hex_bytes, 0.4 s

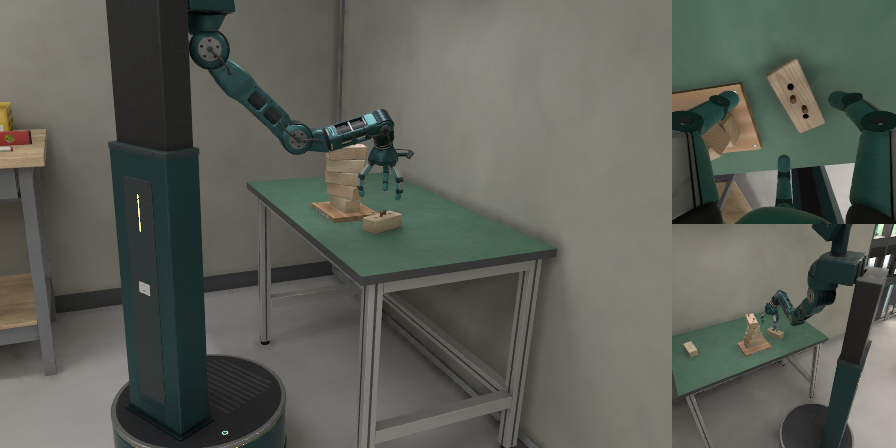R 161 480 1898, 0 100 1, -25 1 -97, 114, tips 0 -66 153, 57 33 153, -56 32 153. Base. Camera 598, 1 30 95, 100 -3 0

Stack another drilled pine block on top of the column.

8018819268007F883D38E800800800800800800800800800800800800
